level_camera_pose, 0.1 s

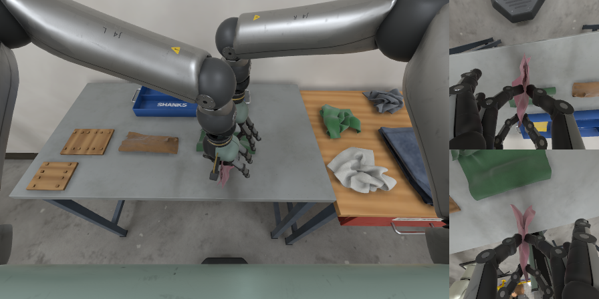R 21 490 394, -2 99 -15, 97 -1 -23, 1, tips 0 -11 144, 23 88 140, 0 7 145, -23 78 145. L -5 489 301, 4 99 14, -97 1 24, 0, tips 0 12 143, 23 -78 145, 0 -6 143, -23 -78 145. Base. Head 0 54. Camera 670, 0 81 58, 100 0 0
R505622348498599485597499477001t500500500i500500500m500500500r500500500 L499622325504599514403501524000t500500500i500500500m500500500r500500500 B500500500 E500500

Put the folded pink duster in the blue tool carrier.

R507622347496599485593499463000t500504499m500494498 L497621325506599513407501538000t500490496m500514493r500499500 E499500
